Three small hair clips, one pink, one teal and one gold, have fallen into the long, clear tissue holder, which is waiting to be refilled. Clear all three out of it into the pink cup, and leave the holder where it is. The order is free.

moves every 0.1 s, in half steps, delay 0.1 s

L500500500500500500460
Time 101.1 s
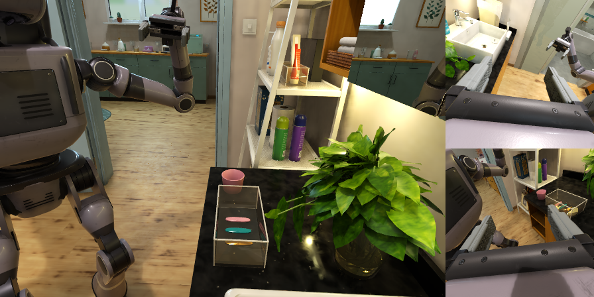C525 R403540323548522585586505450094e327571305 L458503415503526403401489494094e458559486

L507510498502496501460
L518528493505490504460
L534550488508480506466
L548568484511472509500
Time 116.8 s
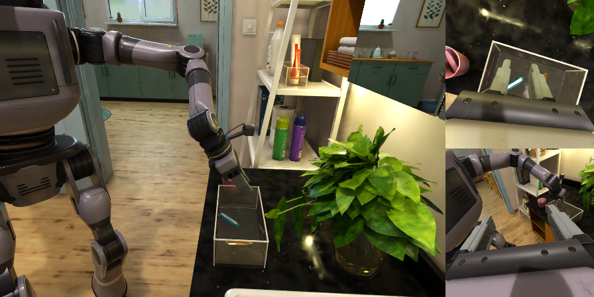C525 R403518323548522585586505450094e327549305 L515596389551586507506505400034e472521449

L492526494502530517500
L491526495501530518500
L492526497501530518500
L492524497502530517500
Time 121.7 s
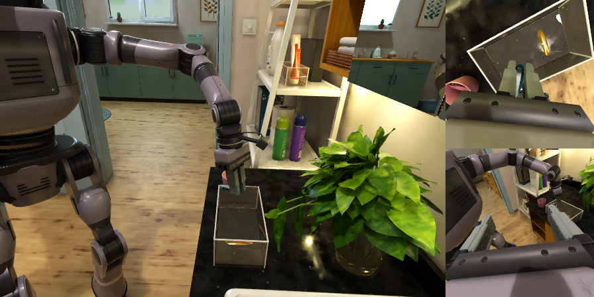C525 R403518323548522585586505450094e327550305 L510596388520597487445500417017e472518458

L504490524500466487500
L506492522500466487500
L503494522500466487500
L503496522500466487500
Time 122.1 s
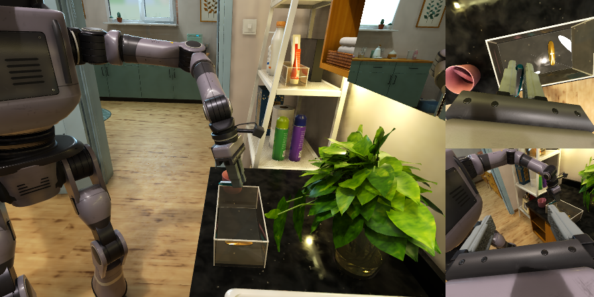C525 R403518323548522585586505450094e327550305 L511594393532595494468504406017e472517461

L504498524500466487500
L504500524501466488500
L502500524501466488500
L502500524500466487500
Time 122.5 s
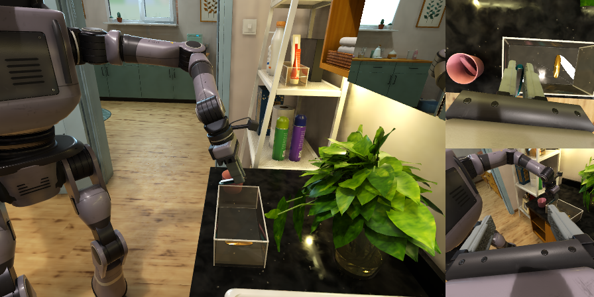C525 R403518323548522585586505450094e327550305 L511593398541591503493507400017e472518462

L503500525500466487500
L503500525500466487500
L502500524500466487500e502496491
L502500524500466487500e500500493
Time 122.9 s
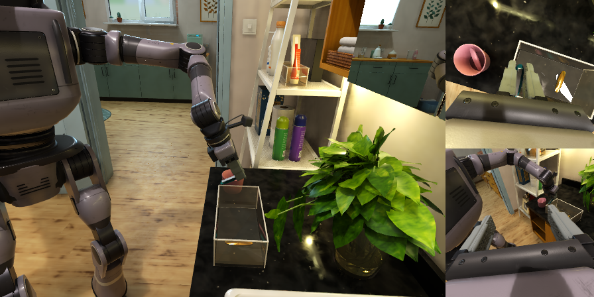C525 R403518323548522585586505450094e327550305 L512593404547587514519506402017e472518461

L502498524500468487500e501504488
L500500523501468488500
L501498521500470490500
L501498518500474490500
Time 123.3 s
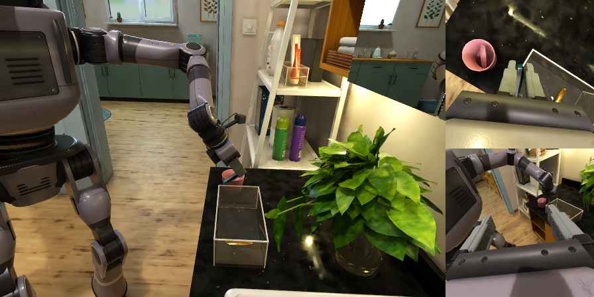C525 R403518323548522585586505450094e327550305 L512593409550583526542503409017e472519459

L501500516499480492500
L499500512499484494500
L500500507500490497500
hold
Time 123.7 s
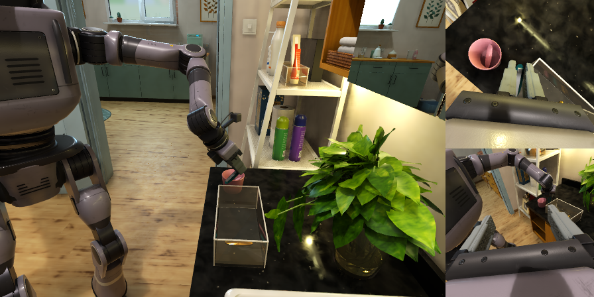C525 R403518323548522585586505450094e327549305 L512593412550580533555500416017e472520458

hold
L500494520502500497500
L498486542504500495500
L499478567506500492500
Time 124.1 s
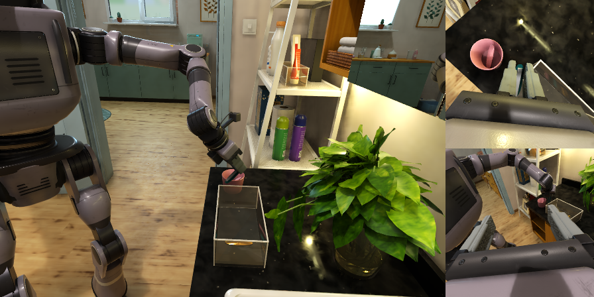C525 R403518323548522585586505450094e327549305 L512592415551579534555500417017e472519462

L500476586509500489500
L499492596507500488500
L499518590507500488500
L498552559506500492500
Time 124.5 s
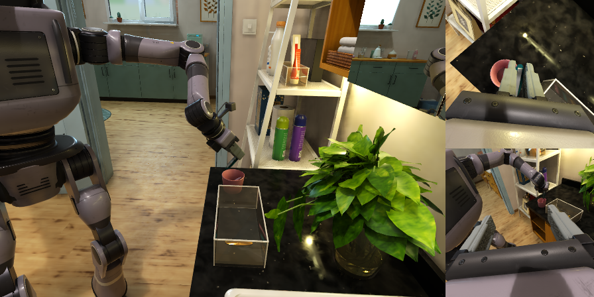C525 R403518323548522585586505450094e327550305 L512590433557573537555499417017e468518477

L499576524
L499576504
L500564500e507522468
L498548499
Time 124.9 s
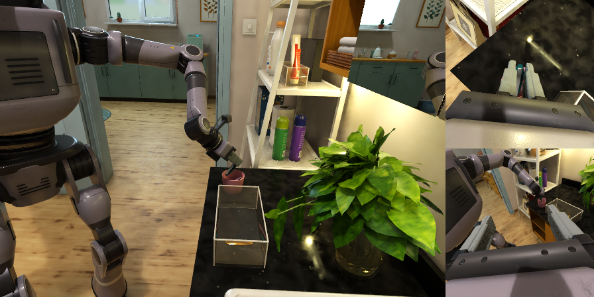C525 R403518323548522585586505450094e327550305 L512604438559570539555500417017e469523472

L498532499500500500510
L500518500500500500508
hold
L500500500
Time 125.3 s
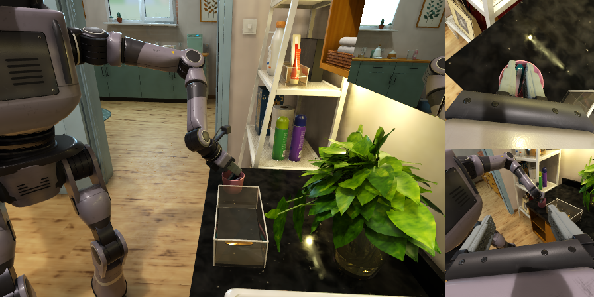C525 R403518323548522585586505450094e327550305 L512610438559570539555500417027e469525470

hold
hold
hold
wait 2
L495480496496500505500
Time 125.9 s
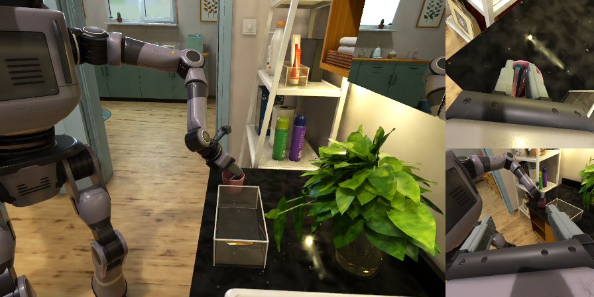C525 R403518323548522585586505450094e327550305 L512610438559570539555500417025e469525470

L491460493494502508509
L487438480493504512500
L485430463492506517500
L494448430491516518500
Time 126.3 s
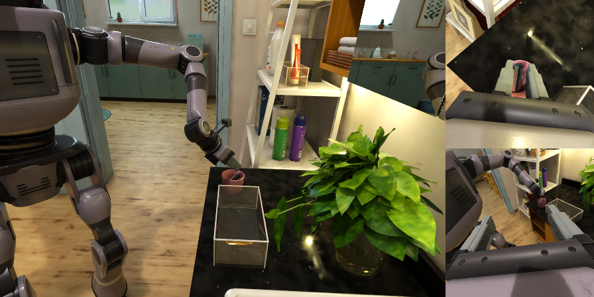C525 R403518323548522585586505450094e327550305 L510600435555576535553500415034e468519476

L503478401492526517500
L508498385493532512500e519496436
L509506381493534512500e517502429
L508508382493534512500e513504431
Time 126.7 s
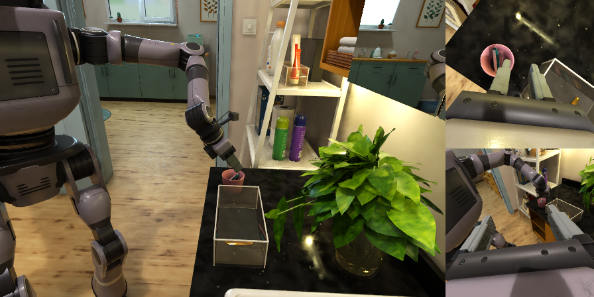C525 R403518323548522585586505450094e327549305 L510596414551584520536500407034e471519465

L506510384493532512500
L509510383493532512500
L508514385495532514500
L506526394495530514500
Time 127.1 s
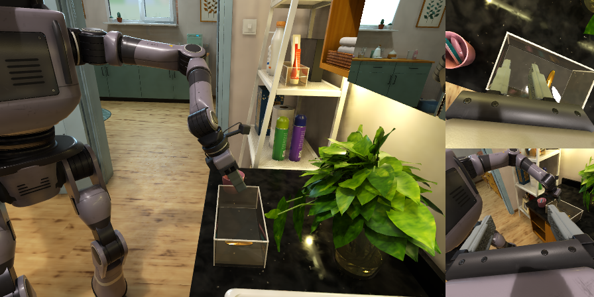C525 R403518323548522585586505450094e327550305 L512598389546589504513498401034e472521449

L504540407496524512500
L501554430497516510500
L499560452497508510500
L500556470
